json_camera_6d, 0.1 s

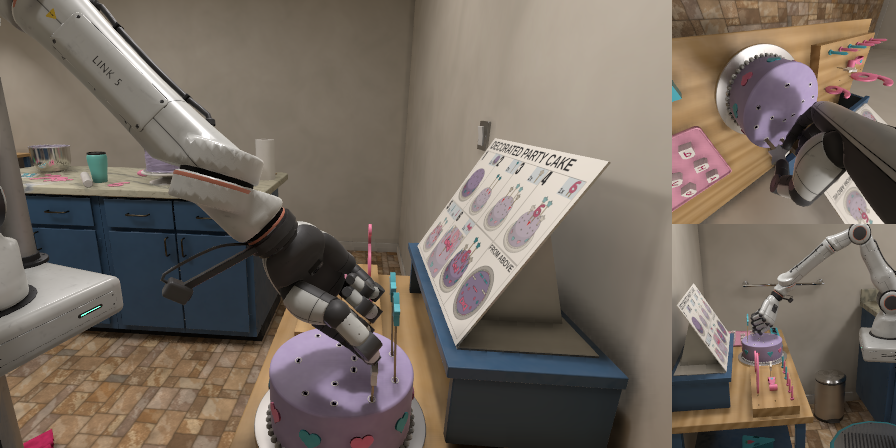R 54 168 474, 74 62 -25, 4 33 94, 9, tips 24 44 154, 25 86 156, 9 62 97, -14 58 86, -31 57 78. Camera 1306, 2 -96 -28
{"arm": {"position": [0.054, 0.168, 0.474], "rotation": [-0.667, 0.712, -0.220, 0.042, 0.331, 0.943], "gripper": 0.009, "thumb": [0.024, 0.044, 0.154], "index": [0.025, 0.086, 0.156], "middle": [0.009, 0.062, 0.097], "ring": [-0.014, 0.058, 0.086], "little": [-0.031, 0.057, 0.078]}}

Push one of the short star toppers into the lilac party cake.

{"arm": {"position": [0.054, 0.170, 0.475], "rotation": [-0.667, 0.711, -0.220, 0.041, 0.330, 0.943], "gripper": 0.011, "thumb": [0.024, 0.043, 0.154], "index": [0.025, 0.088, 0.156], "middle": [0.009, 0.062, 0.096], "ring": [-0.015, 0.058, 0.086], "little": [-0.030, 0.057, 0.078]}}
